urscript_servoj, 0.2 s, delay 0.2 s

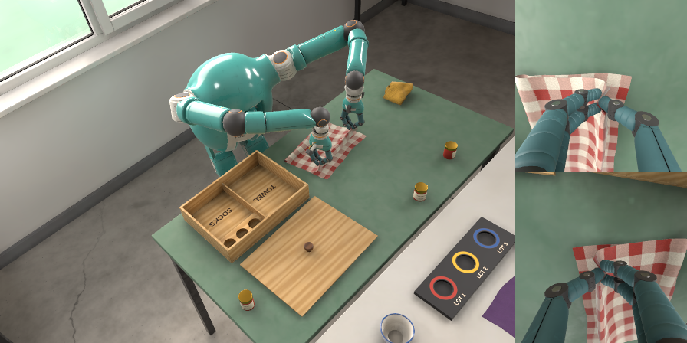R joints 133 17 -92 62 -66 82 47, 504 130 54, -3 0 -100, -92 -38 3, 0, tips 0 -4 142, 12 6 144, -12 6 144. L joints 107 103 -79 121 -76 83 64, 412 354 55, -2 -1 -100, 93 37 -2, 0, tips 0 5 142, 12 -7 145, -12 -6 144. Torso joints 387. Base. Camera 1565 -564 1368, -64 26 -72, 49 86 -13
servoj([2.3180, 0.2941, -1.6125, 1.0821, -1.1540, 1.4367, 0.8286]) # right
rq_move(255) # right
set_thumb([0.000, -0.004, 0.142]) # right
set_index([0.012, 0.006, 0.144]) # right
set_middle([-0.012, 0.006, 0.144]) # right
servoj([1.8762, 1.7994, -1.3787, 2.1148, -1.3239, 1.4526, 1.1191]) # left
rq_move(255) # left
set_thumb([0.000, 0.005, 0.142]) # left
set_index([0.012, -0.007, 0.145]) # left
set_middle([-0.012, -0.006, 0.144]) # left
set_torso([0.387])
set_base([0.000, 0.000, 0.0000])

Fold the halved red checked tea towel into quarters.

servoj([2.2713, 0.2299, -1.6308, 0.9575, -1.1787, 1.4232, 0.7619]) # right
set_thumb([0.000, 0.015, 0.130]) # right
set_index([0.012, -0.009, 0.137]) # right
set_middle([-0.012, -0.009, 0.136]) # right
servoj([1.8366, 1.7552, -1.4218, 2.0549, -1.3751, 1.3893, 1.0888]) # left
set_thumb([0.000, -0.014, 0.131]) # left
set_index([0.012, 0.009, 0.137]) # left
set_middle([-0.012, 0.009, 0.137]) # left
